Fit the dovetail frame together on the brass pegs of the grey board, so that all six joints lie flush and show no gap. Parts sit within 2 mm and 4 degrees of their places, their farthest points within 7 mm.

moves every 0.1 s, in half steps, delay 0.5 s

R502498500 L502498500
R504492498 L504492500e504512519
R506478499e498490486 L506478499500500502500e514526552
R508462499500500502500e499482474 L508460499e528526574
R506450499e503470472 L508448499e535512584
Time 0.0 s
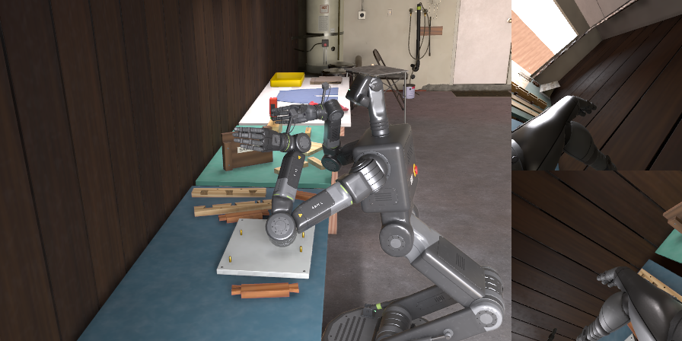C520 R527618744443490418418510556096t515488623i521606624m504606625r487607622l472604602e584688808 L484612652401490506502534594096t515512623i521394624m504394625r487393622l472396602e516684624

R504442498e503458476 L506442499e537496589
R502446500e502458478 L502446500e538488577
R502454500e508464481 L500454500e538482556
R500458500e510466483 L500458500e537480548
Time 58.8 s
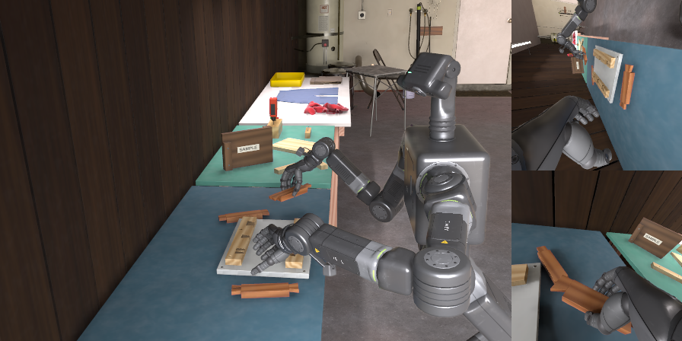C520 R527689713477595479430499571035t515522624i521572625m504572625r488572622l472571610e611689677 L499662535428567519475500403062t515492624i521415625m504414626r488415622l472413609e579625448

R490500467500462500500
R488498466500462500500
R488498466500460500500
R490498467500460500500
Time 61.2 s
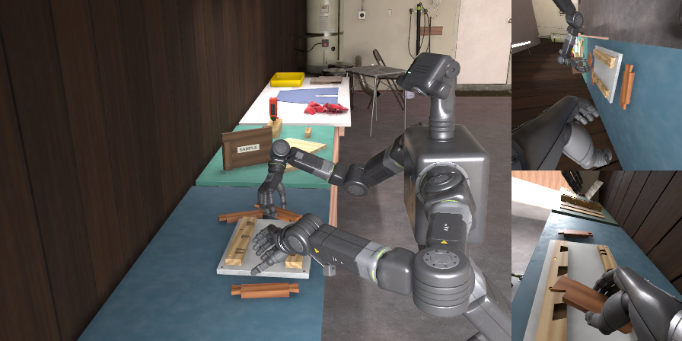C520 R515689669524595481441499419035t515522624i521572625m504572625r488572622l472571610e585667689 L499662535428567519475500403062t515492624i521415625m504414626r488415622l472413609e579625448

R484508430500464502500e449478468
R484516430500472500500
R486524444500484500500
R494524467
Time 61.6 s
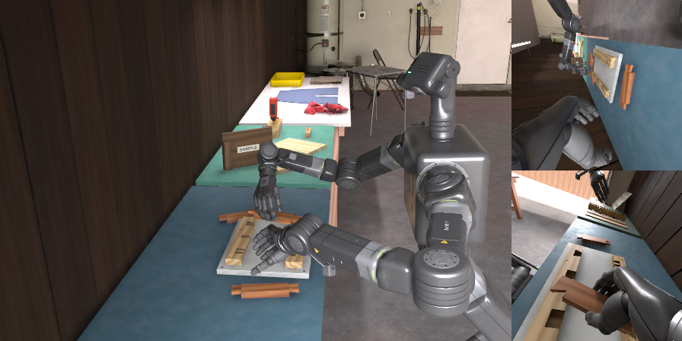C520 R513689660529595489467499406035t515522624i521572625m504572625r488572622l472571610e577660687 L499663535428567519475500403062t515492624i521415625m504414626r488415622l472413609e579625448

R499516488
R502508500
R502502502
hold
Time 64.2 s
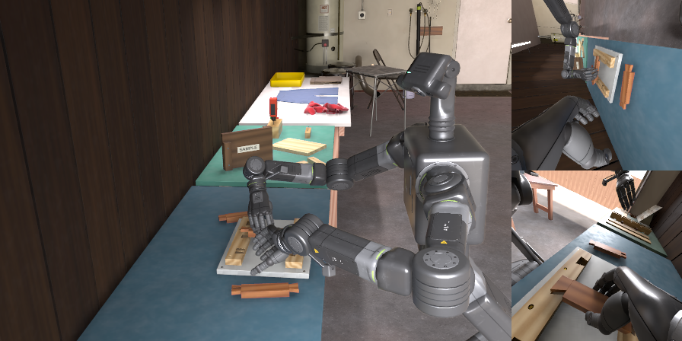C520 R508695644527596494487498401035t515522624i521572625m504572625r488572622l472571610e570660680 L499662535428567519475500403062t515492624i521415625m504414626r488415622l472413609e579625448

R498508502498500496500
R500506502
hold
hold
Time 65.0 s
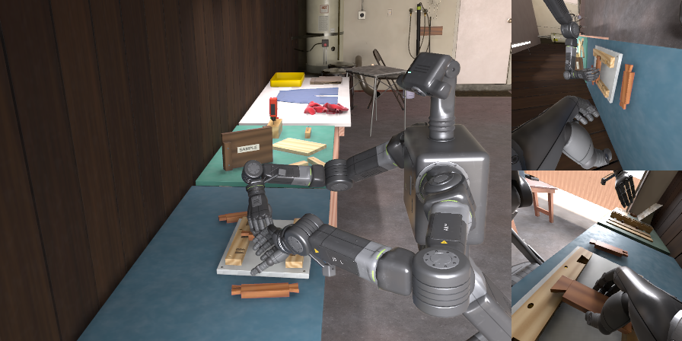C520 R508698644531595494487497401035t515522624i521572625m504572625r488572622l472571610e569660678 L499662535428567519475500403062t515492624i521415625m504414626r488415622l472413609e579625448

hold
R502504500500502498500
R500508502
R502510502
R502512502
R502516502
R502520500
R502524500t500531490i499483495m501491497r500496499l499499499
R502524502
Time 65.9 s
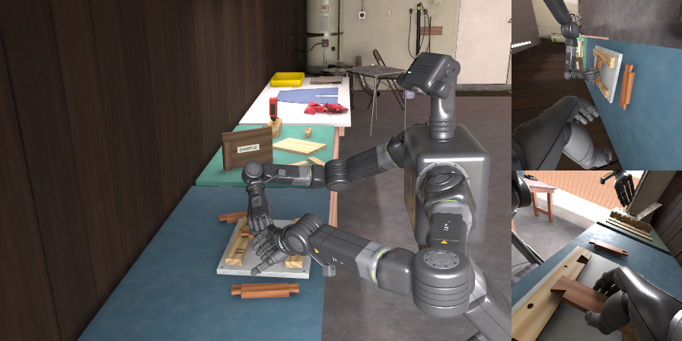C520 R508698644531595493486498401035t516522624i521572625m504572625r488572622l473571610e569660678 L499662535428567519475500403062t515492624i521415625m504414626r488415622l472413609e579625448

R502524502t500532489l499498500
R502524502t501534488i500482495l500498500
R502522502t503536487m500490498r500495499l501497500
Rt503538486i499481495
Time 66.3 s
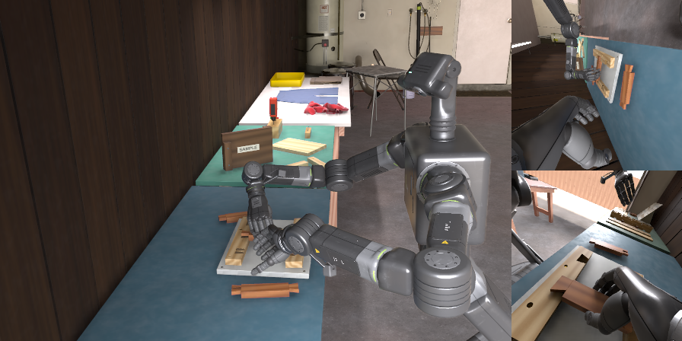C520 R508699644531595493487497401035t516522624i521572625m504572625r488572622l473571610e568661678 L499662535428567519475500403062t515492624i521415625m504414626r488415622l472413609e579625448

hold
hold
R504510502t502536486
R504500502
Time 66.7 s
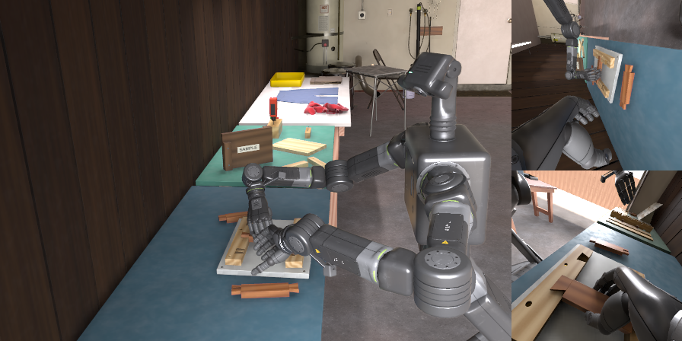C520 R508700644531595493487497401035t516521624i522571625m505572624r488572622l472571609e568661677 L499662535428567519475500403062t515492624i521415625m504414626r488415622l472413609e579625448

R502490502t502535487i499482495m500491497
R502482502
R502482502t503533488
Rt502532489i500483496
R500494502500500500500t502532490r500496499l500498500
Rt502531490m500492498
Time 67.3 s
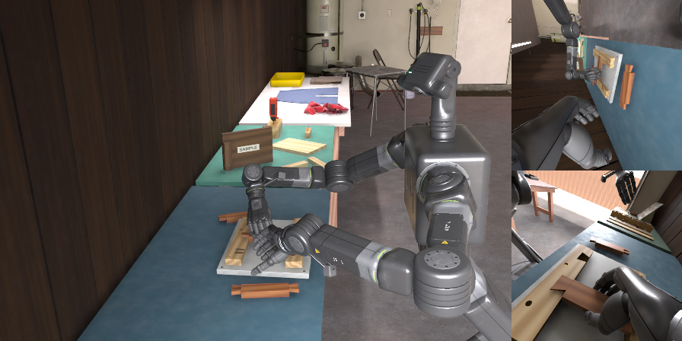C520 R508700644531595494487498401035t516522624i521572625m504572625r487572622l472571609e568661678 L499663535428567519475500403062t515492624i521415625m504414626r488415622l472413609e579625448

Ri499483496
Rt501529491i499484496
hold
Rt501528492
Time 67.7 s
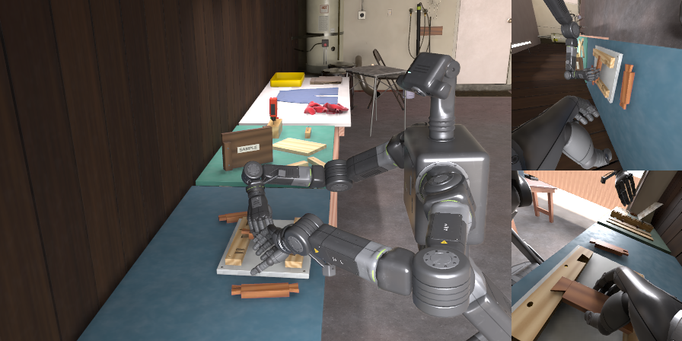C520 R508698644531595494487498401035t516522624i521572625m504572625r487571621l472570609e568660678 L499662535428567519475500403062t515492624i521415625m504414626r488415622l472413609e579625448

Ri500485496
Rt500528492r501497500
hold
R502496500
hold
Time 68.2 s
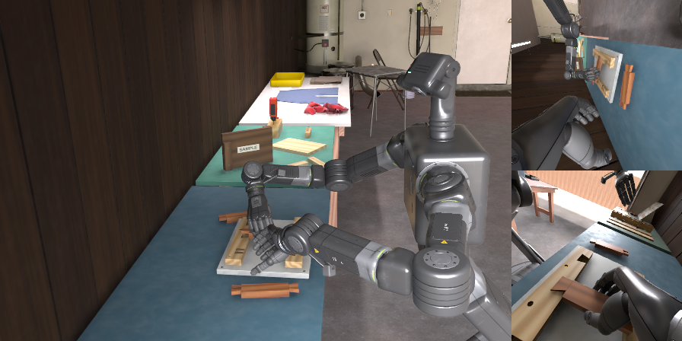C520 R508698644531595494487498401035t517521624i521572625m504572625r487571621l472570609e568660678 L499662535428567519475500403062t515492624i521415625m504414626r488415622l472413609e579625448

Rt501529491i500485496r500496499
R502494502
R502490502
R502484500t501530491i499484496
R500482500
R500486500
R500490500500498500500
R500494500500496500500
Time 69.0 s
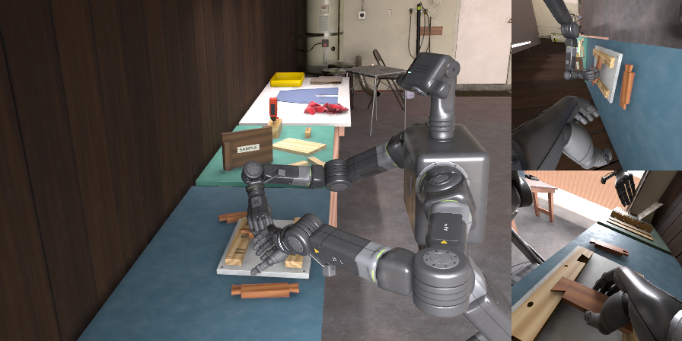C520 R508698644531595494487498401035t517521624i521572625m504572625r488571622l472570609e568660678 L499662535428567519475500403062t515492624i521415625m504414626r488415622l472413609e579625448

hold
hold
Rt499529491m501492498
hold
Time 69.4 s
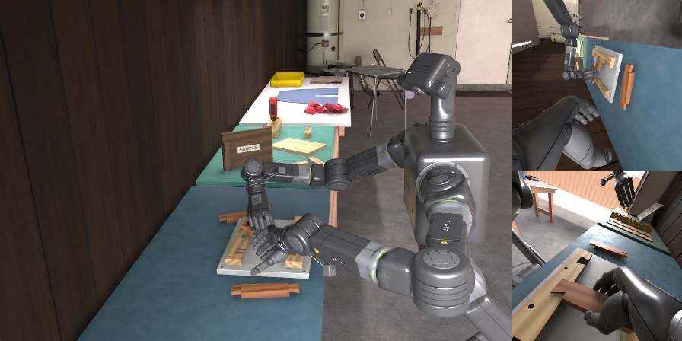C520 R509696644531595494488498401035t517521624i521572625m504572625r488571622l472570609e568660678 L499662535428567519475500403062t515492624i521415625m504414626r488415622l472413609e579625448

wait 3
R500498500496500496500
R498502500497500492500
R498504500497500488500
R498506502497498488500
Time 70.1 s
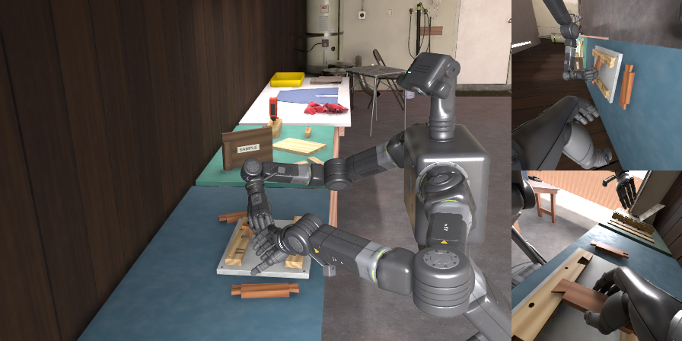C520 R508696644531595495489498401035t517521624i520572625m504572625r488571622l472570609e568659678 L499662535428567519475500403062t515492624i521415625m504414626r488415622l472413609e579625448

R500504502497500490500
R502502500497500492500
R502500500499500494500
R502502500498500496500
R502502502498500496500
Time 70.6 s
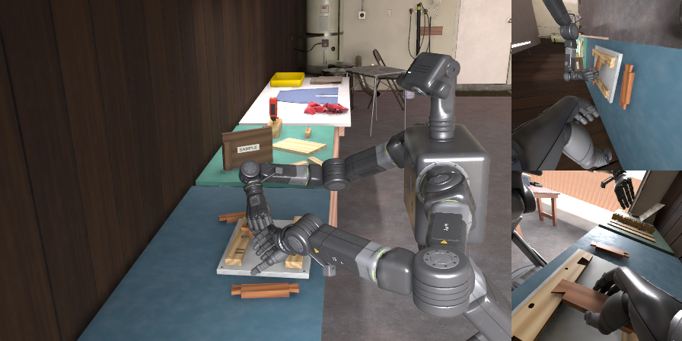C520 R508697644537593493489497401035t517521624i520572625m504572625r488571622l472570609e565658675 L499662535428567519475500403062t515492624i521415625m504414626r488415622l472413609e579625448

R502502502498500496500
R500504500500500496500
hold
R502502502500500498500
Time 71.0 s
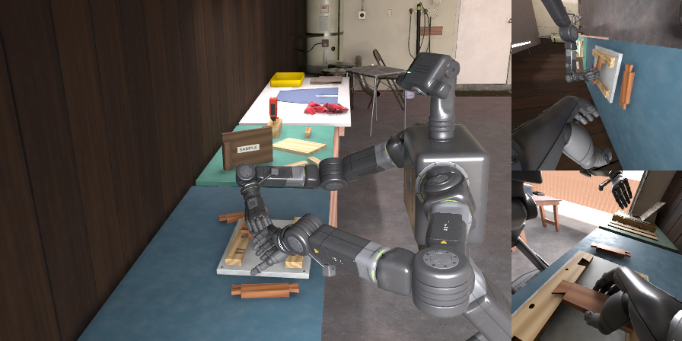C520 R508698643542590492489496401035t516521624i520572625m504572625r488571622l472570609e563657673 L499662535428567519475500403062t515492624i521415625m504414626r488415622l472413609e579625448

hold
hold
hold
hold
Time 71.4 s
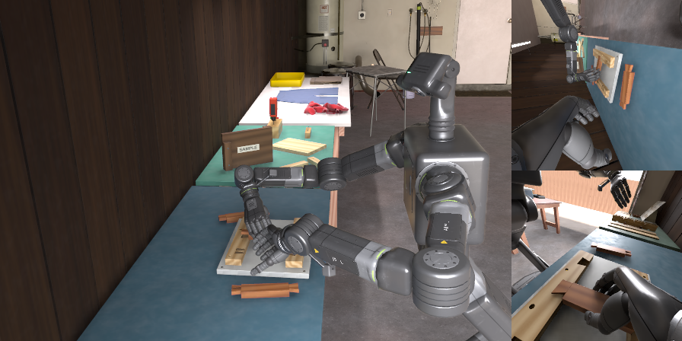C520 R508699643544589492489496401035t516521624i520572625m504572625r488571622l472570609e562656672 L499662535428567519475500403062t515492624i521415625m504414626r488415622l472413609e579625448

R502502502
R502506502
R502508502
R502512502
R500510500
R502508500
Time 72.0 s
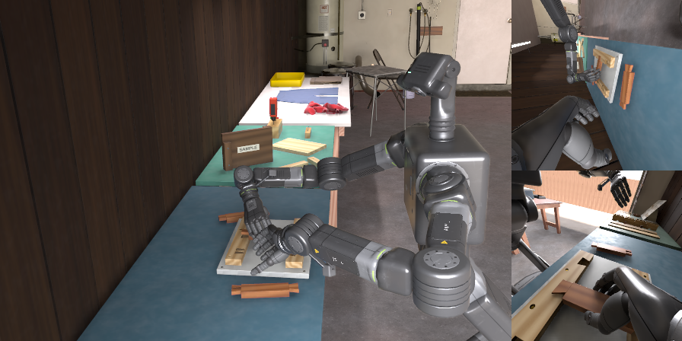C520 R508699644545589492489496401035t516521624i520572625m504572625r488571622l472570609e561656672 L499662535428567519475500403062t515492624i521415625m504414626r488415622l472413609e579625448

R502510500
R502512500
R502514502
R502514502
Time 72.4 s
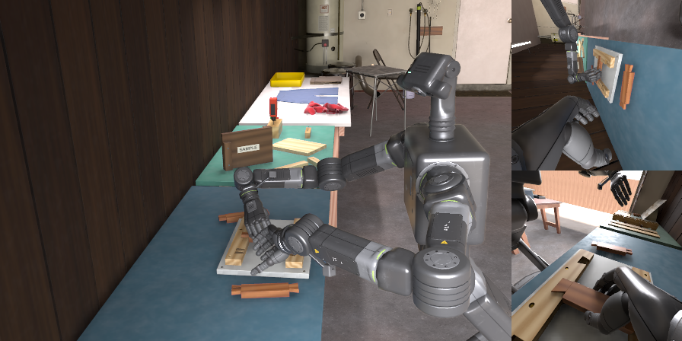C520 R508700644545589491489496401035t517521624i521572625m504572625r488571622l472570609e561656671 L499662535428567519475500403062t515492624i521415625m504414626r488415622l472413609e579625448

R502512502
hold
Rt498529491i500484496r499498500l499499500
hold
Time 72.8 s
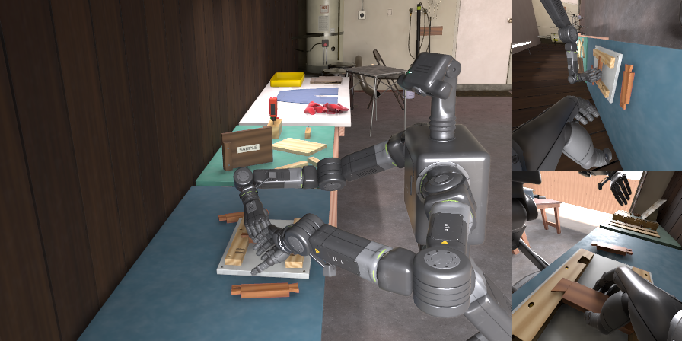C520 R508701644545589491490496401035t517521624i521572625m504572625r488571622l472570609e561656671 L499662535428567519475500403062t515492624i521415625m504414626r488415622l472413609e579625448

hold
R502506502t499515497i500492499m500496499r500499500l500499500 L504502515
R502502502t501500500i499500500m500499500r500499500l501500500 L513506530500502498500
R502500502t500499500i500501500m500501500r500501500l501501500 L522510553501504494500
R502498502t500499500i500502500m500502500r500502500l500502500 L530514572503508490500
R504496502t500499500i500502500m500503500r500503500l500503500 L537516587504514484500
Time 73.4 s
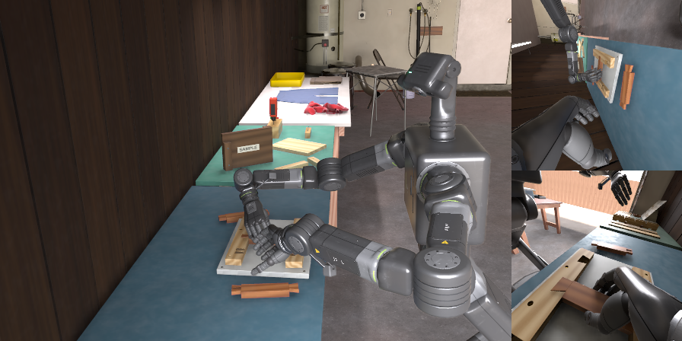C520 R508701644544589491490495401035t517521624i521572625m504572625r488571621l471570609e561657671 L499662535428567519475500403062t515492624i521415625m504414626r488415622l472413609e579625448

Rt500498500i500503500m500503500r500504500l500504500 L540518591505518476500
R502494502t499493500i500507500m500507500r500508500l500510500 L540518593505520472500
R502492500t499494500m500505500l500509500 L540518593503520470500e430524553
R502488500t499497500i500503500r500505501l500507500 L540518593499522470500e427522560
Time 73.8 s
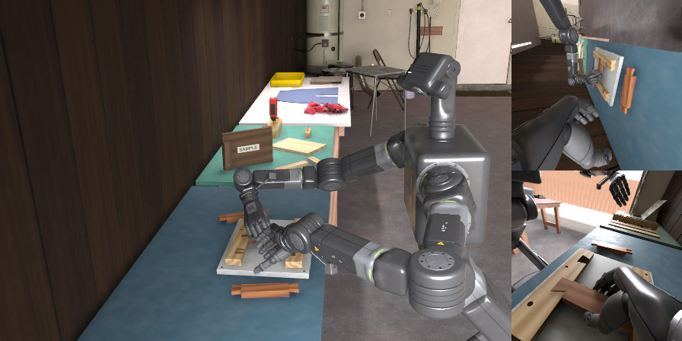C520 R508701643545589491489496401039t517519625i521573625m504573625r488571621l472570609e561657671 L502664543430569521473502404062t515492624i521415625m504414626r488415622l472413609e574627450

R502486500t499500500 L540518595497522470500e426522570
R502480502 L540520595495522471500e429524579
R502472502 L540518597495522471500e432522587
R505464507 L542520597491520473500
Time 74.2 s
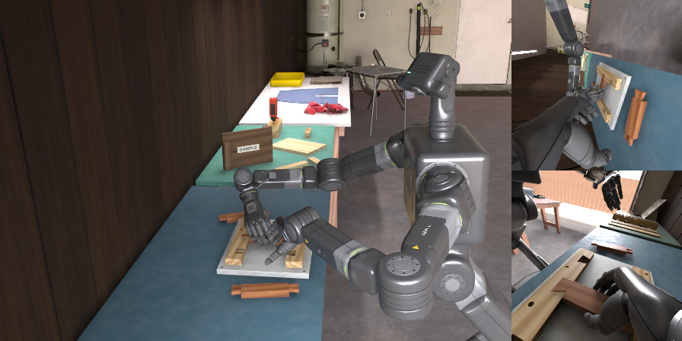C520 R508701644545589492489496401049t517515625i521579625m504578626r488578621l472578609e561657671 L510669562447578531462511408062t515492624i521415625m504414626r488415622l472413609e560633459

R511462513e507484525 L542520597489520473500
R515476524e512484534 L540520595489520475500
R517494530 L538522595488518479500
R515502528 L540532593488514483500
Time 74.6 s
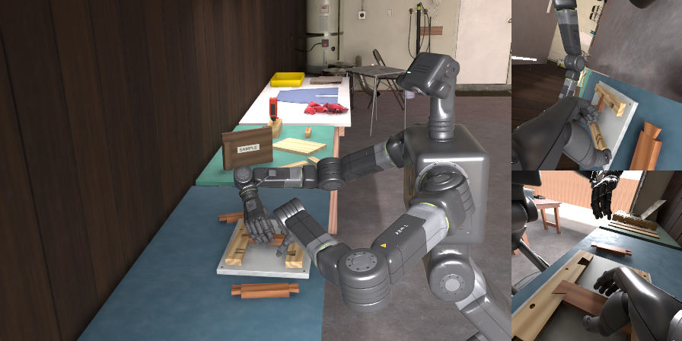C520 R508697644545589492489496401051t516513625i521580625m504580626r488581622l472583609e562656672 L519674582470588536451518415062t515492624i521415625m504414626r488415622l472413609e545638476

R514502520 L537540585491510489500e481518597
R511502511 L526550555494504495500e493520564
R507500507 L515550526e503524530
R506498505 L507538507502500500500e507522511
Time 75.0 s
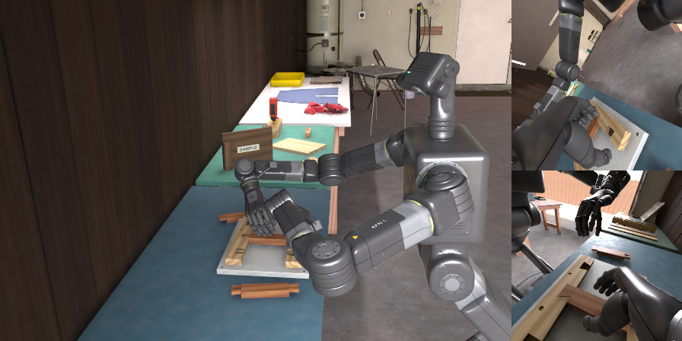C520 R510692647545589492489496401051t516513625i521580625m504580626r488581622l472583609e564654678 L528679602493595532443522421062t515492624i521415625m504414626r488415622l472413609e534642498

L502518500
hold
R502500498 L500502498
hold
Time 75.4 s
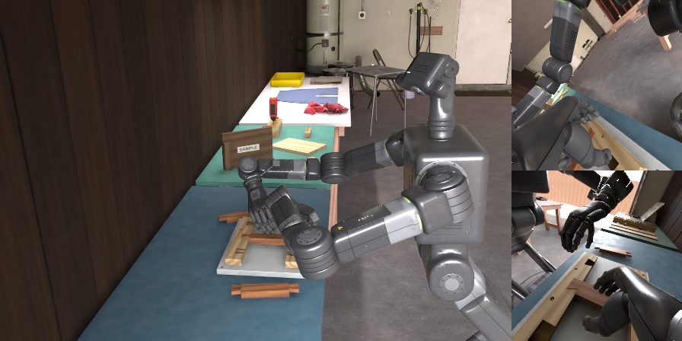C520 R512693652545589491489496401051t516513625i521580625m504580626r488581622l472583609e566654680 L535688617502597525440521423062t515492624i521415625m504414626r488415622l472413609e531646513

hold
hold
hold
hold
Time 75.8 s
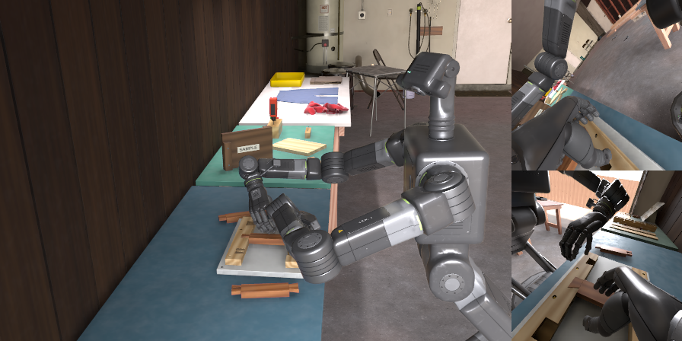C520 R512693652545589491489496401051t516513625i521580625m504580626r488581622l472583609e566654680 L535692618502596526439522424062t515492624i521415625m504414626r488415622l472413609e532648513

R500498496 L502496496
hold
R502496496
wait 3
L502508496
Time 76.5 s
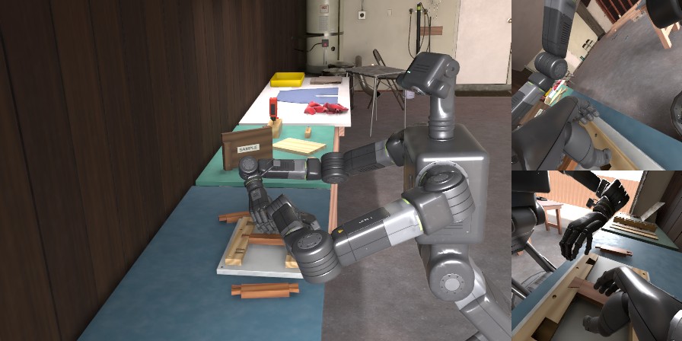C520 R512693652545589491489496401051t516513625i521580625m504580626r488581622l472583609e566654680 L535692618502596526439522424062t515492624i521415625m504414626r488415622l472413609e532648513

R500500498 L502516496
R500502498 L502520498
R502502496 L502516498
R502504498 L502518498
R502506500 L502526498
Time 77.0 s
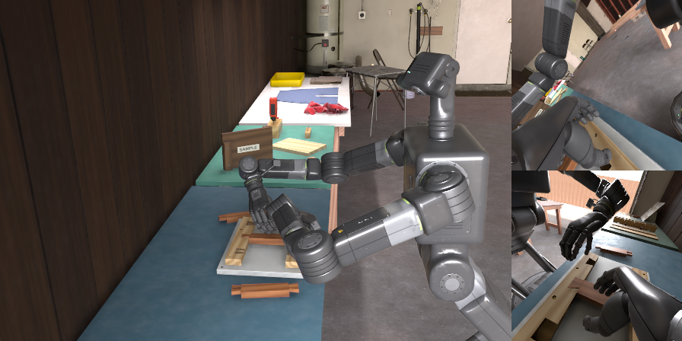C520 R512693652545589491489496401051t516513625i521580625m504580626r488581622l472583609e566654680 L535693618502596526439522424062t515492624i521415625m504414626r488415622l472413609e532648513

R500508500r499500500 L502532498t500500501
R500512500 L502536498
R500518502 L502536500
R500524502
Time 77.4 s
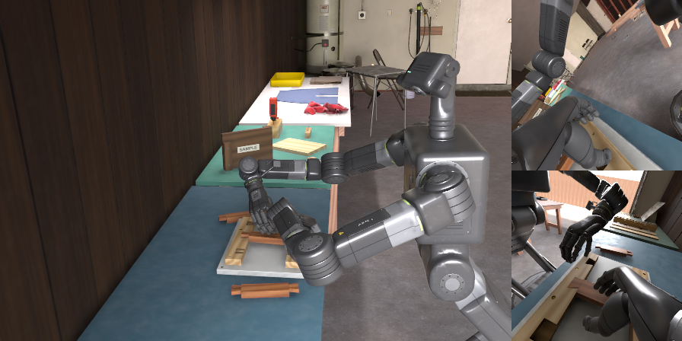C520 R512694652545589491489496401051t516513625i521580625m504580626r488581622l472583609e566654680 L535695618502596526439522423062t515491624i521415625m504414626r488415622l472413609e533649513

R500528502 Lt502502502
R500530504r498502501
R500528504 Lt503502502
R502526504r497502502
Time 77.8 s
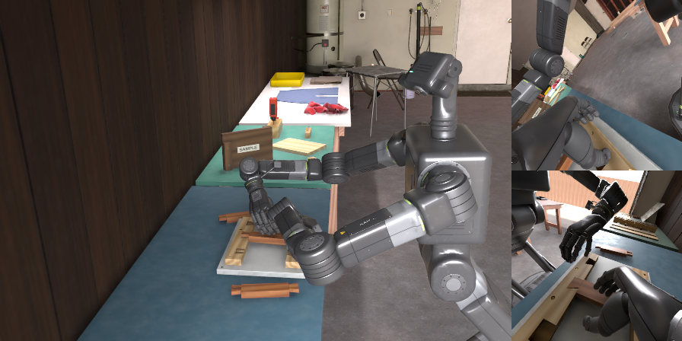C520 R512694651544589491489495401051t515513625i521580625m504580626r489579621l472583609e565654679 L535696617500597525440520423061t513490624i521415625m504414626r488415622l472413609e533649513

R502526502 Lt503503501
R502524502r496503503 Lt504503500
R502516504
R502506504 L498536500
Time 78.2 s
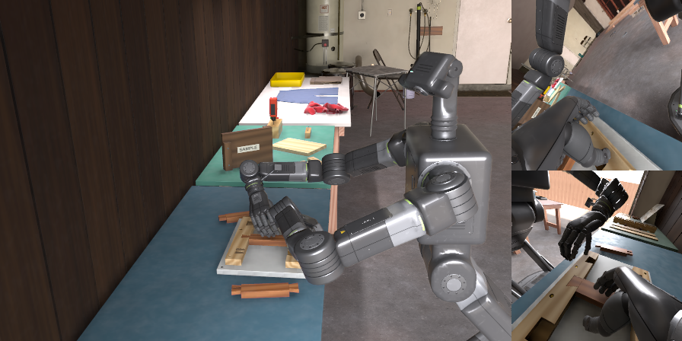C520 R512697651543590490489494401051t515513625i521580625m504580626r489580620l472583609e565655678 L536695617499597525439519423061t513490625i521415625m504414626r488415622l472413609e532648514

R502496504r495504503 L498528500t504503500
R500490502 L500518498
R498486500 L500506498t504503501
R498484500 L502496498
R502486498r502498499 L502486498
